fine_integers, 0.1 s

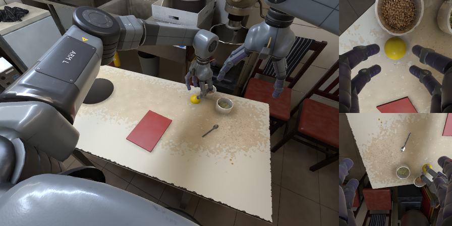R 601 -6 328, 0 0 -100, 0 100 0, 151, tips 22 -87 176, 22 87 176, -22 87 176, -22 -87 176. L 744 192 75, 0 0 -100, -50 -87 0, 58, tips 22 39 176, 22 -38 176, -22 -38 176, -22 38 176. Camera 117 35 675, 55 28 -78, 46 -89 0
60138,-645,32794,-1,-31411,5,15130,2211,-8741,17600,2211,8721,17606,-2211,8721,17606,-2211,-8721,17606,74409,19179,7493,-30307,8101,-31,5781,2205,3861,17580,2211,-3839,17603,-2211,-3833,17576,-2211,3826,17618

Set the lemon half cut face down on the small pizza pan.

60146,-654,32786,-2,-31412,4,15130,2211,-8739,17601,2211,8718,17607,-2211,8718,17607,-2211,-8718,17607,74455,19217,4944,-30306,8093,-12,5844,2205,3898,17628,2211,-3877,17609,-2211,-3841,17603,-2211,3813,17629
